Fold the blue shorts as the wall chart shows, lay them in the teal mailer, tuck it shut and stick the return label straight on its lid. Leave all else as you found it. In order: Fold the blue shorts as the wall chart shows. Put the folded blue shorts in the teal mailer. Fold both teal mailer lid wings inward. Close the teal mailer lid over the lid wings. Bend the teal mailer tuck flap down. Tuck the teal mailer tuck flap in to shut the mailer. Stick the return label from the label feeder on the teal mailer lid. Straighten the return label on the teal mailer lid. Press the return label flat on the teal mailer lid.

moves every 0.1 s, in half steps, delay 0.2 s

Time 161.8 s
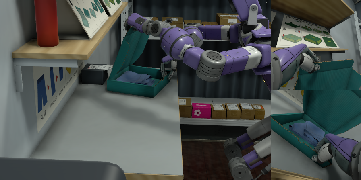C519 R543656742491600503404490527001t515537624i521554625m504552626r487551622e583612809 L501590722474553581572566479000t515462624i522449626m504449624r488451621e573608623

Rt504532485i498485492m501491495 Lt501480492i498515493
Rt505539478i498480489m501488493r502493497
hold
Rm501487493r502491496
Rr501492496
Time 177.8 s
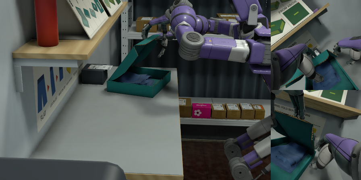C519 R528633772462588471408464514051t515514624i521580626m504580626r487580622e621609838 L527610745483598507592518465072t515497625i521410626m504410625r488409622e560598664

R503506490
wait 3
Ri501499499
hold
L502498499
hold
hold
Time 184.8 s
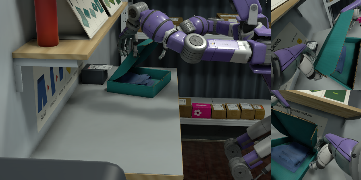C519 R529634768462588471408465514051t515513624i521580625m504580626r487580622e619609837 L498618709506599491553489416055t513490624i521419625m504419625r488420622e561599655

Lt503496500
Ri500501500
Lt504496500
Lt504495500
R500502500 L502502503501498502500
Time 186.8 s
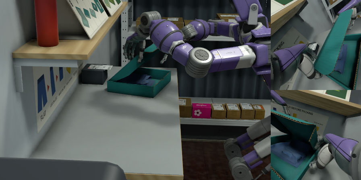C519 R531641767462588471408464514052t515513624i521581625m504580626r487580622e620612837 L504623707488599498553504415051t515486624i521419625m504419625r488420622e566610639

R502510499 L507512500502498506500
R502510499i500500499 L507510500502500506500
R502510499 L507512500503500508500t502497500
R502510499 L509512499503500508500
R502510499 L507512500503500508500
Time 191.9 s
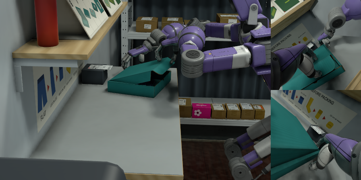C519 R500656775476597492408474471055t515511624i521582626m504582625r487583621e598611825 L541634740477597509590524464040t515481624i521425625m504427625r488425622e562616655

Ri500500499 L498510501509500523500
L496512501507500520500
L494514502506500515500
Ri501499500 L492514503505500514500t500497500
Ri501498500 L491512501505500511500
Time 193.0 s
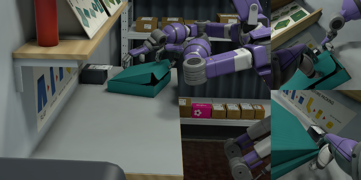C519 R500656775476597492408475471056t515511624i521584625m504582625r487583621e598611825 L539637740456588518582548468042t515483624i521425625m504426625r488425622e563622651

Ri501496501 Lt500493499
hold
L496502501500500503500t501493500
L492506503501500504500
Ri501495500 L490508503502500506500t501492500
L490510503
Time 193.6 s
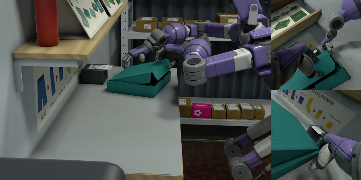C519 R500656775476597492408474472056t515511624i521583626m504582625r487583621e598611825 L539638741455587518581549467041t514482624i521425625m504426625r488425622e564622651

Ri500495499 L488510504501500504500t501493499
L486510505501500502500t501493499
L487510502
L487508502499498498500t502493499
Ri501494500 L490506503499498498500
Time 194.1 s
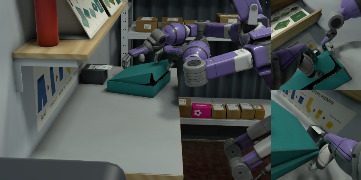C519 R500656775476597492408475472056t515511624i520583625m504582625r487583621e598611825 L537640741453586519580550467040t514481625i521425625m504426625r488425622e564624650

hold
L494502502500500500500t502492499
Ri502493500 Lt502491499
hold
hold
Ri501493499 L491502501500500500500
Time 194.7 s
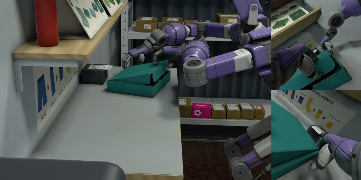C519 R500656776476597492407475472056t515511624i521583625m504582625r487583621e598611825 L537640741455587518581549467041t515482624i521425625m504426625r488425622e564624651

L490504503499500498500t502490499
Ri501492499 L488506504
Lt502490499
L492504503
Ri501492500 Lt502489499
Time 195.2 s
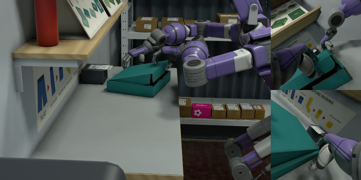C519 R500656776476597492407475472056t515511624i521583625m504582625r487583621e598611825 L536641742455588518581548467042t515482624i521425625m504426625r488425622e564623651

hold
hold
hold
L496506501501498502500
L497512500502500503500t502489498
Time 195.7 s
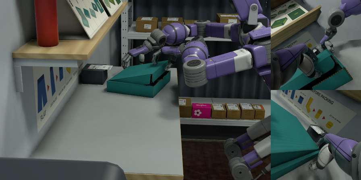C519 R500656776476597492407474472056t515511624i521583625m504582625r487583621e598611825 L536641742455588518581548467041t515481625i521425625m504425625r488425622e564624651

Ri501491500 L500514500503500505500
L500514500503500508500e502506496
Ri501491499 L498514501i500501500m501501500
L497512500
L497510500499498496500
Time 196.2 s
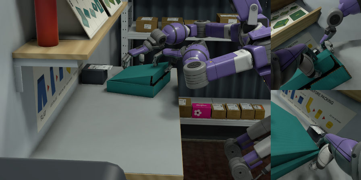C519 R500656776476597492407474472056t515511624i521582626m504582625r487583621e598612825 L536644742452585519579552468041t515480624i521425625m504424625r488425622e565625650

L498508501496498491500m500502500
L498504501497500492500i500502500m500503500
Lt502490499m500504500
hold
Lm500505500
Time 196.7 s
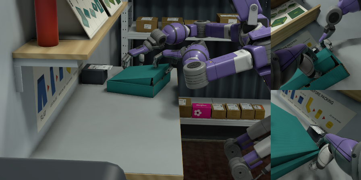C519 R500656776476597492407474472055t515511624i521582625m504582625r487583621e598612825 L537645741455587518581549467042t515481624i521425626m504423625r488425622e565625650

hold
L500504500497500492500i500502499
L502504499495500486500t501488498m500505499
L503504498495498486500t501488498m500506499
Ri500493500 L506504498495498489500
Ri500494500 L508504497496500491500t501488498m500508498
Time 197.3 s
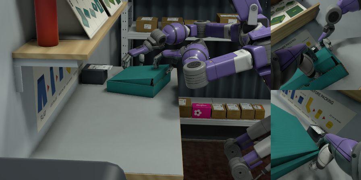C519 R500656776476597492407474472055t515511624i521581625m504582625r487583621e598612825 L537645741460590516583544466042t515482625i521426625m504423626r488425622e564625651

Ri500495500 L508504497497500490500
Ri501496500 L509506496497500490500i500499500
Ri501497500 L509506496497500492500t500495499i500499501m500506499
Ri501498500 L508508497497500492500t500498500
Ri500499500 L508510497t499501500
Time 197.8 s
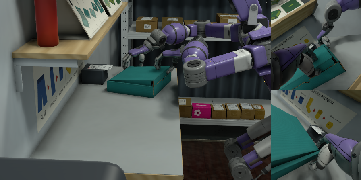C519 R500656775476597492408474472054t515511624i521579625m504582625r487583621e598612825 L540646740467593513587536465031t516473623i521426625m504427625r488425622e564624651

L508510497498500494500t499506501m500503500
Ri500501500 L506510498497500492500t499508501m500501500
L503510498t499507501m500501500
Ri500501500 L502510499498500497500m499500500
Ri500501500 L502512499t500502500m500499500e500498500
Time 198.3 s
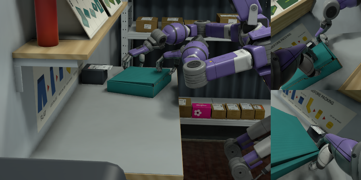C519 R500656775476597492408474471054t515511624i521580625m504582625r487583621e598612825 L542648739472595511588530464036t515478624i521426626m504429625r488425622e564625651

L500512500
Ri500501500 L500510500m500499500
L500510500
Ri500501500 L500508500m500499501
L500508500m500498501
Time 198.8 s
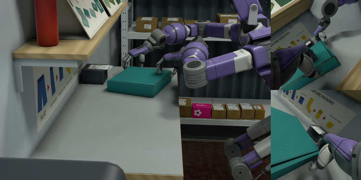C519 R501656775476597492408475471055t515511624i521581625m504582625r487583621e598612825 L542651739473596510589529464039t515481624i521426626m504427624r488425622e564625651

L500508500500500500500
hold
hold
R497494500 L497496500m501498501
R496488501 L497488500
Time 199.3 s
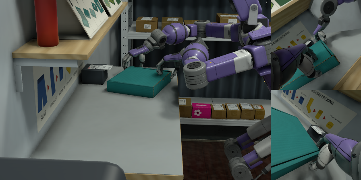C519 R501656775476597492408475471055t515511624i521582625m504582625r487583621e598612825 L542652739472595511589530464040t515481624i521426626m504427625r488425622e564626651

R497486502 L498482501
R497486502 L500478500
R498484504 L498476501m499501500
R498482504 L498478501
R500482507 L496480501501500502500
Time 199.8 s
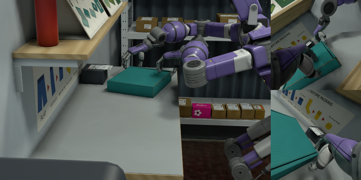C519 R500653776476597492408475471055t515511624i521582625m504582625r487583621e598610825 L542647739473596511589529464040t515481624i521426626m504425626r488425622e564624652

R501482509t500503500i500497500m500498500r500497500 L491480501501498502500r500501500
R505482514500502500500t500507500i500496500 L479482505502496503500e495484503
R507482520t500502500i500498500m500498500r500498500 L466482507502496506500i500501499m500501499r500501500
R509484523500502500500t500501500i500499500r500496500 L454482511503496508500t500499500
R510484525t501512498i500493499m501495499r500493500 L443482513504494509500t500498500i500501500m500501500r500502500
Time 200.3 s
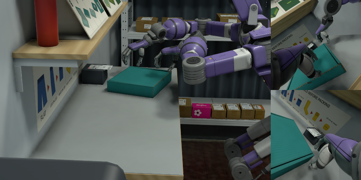C519 R501648779476597492407475472049t515516624i521579625m504580626r487580621e600608827 L537642740470595511588532466039t515481624i521426625m504426625r488425622e563620653

R509488523500502500500t500502500i500498500m500497500r500498500 L433484516504492512500t501495499i500502500m500501500
R508494519500502500500t500503500i500495500m500495500r500495500 L429488518505492514500t500499500i500501500e495492518
R507498517500504500500t499501500i500496500m500495500r500495500 L428494516505492514500t500496500i500502500m500501500
R506496515t500503500i500495500m500495500 L433496516505492514500t501491498i500505499m500503499r500501500
R508498514t500503500i500496500m500495500r500495500 L434500515504492512500t500499500i500501500m500501500
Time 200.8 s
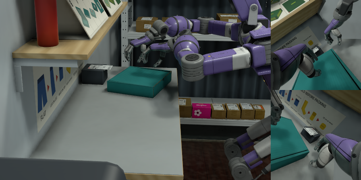C519 R503645785475597493407474474037t515521624i521573625m504574625r487573622e604607829 L519638745460591512587542474034t515477624i521428625m504428625r488427622e562619657

R506498513500502500500t500503500i500496500m500495500r500495500 L436502513504492512500t500495499i500503500m500502500
R504498509t500503500i500495500m500495500r500495500 L436504513502492513500t499505502i500498501m500500501e498500526
R503498508t500503500i500496500m500496500 L439506514501492512500t500504501m500499500r500501500e498496528
Rt500503500i500497500m500497500 L439506514503494510500t500504501i500499500m501500500e499500530
Rt500503500 L439508514503494510500t500501500m500501500e500504532
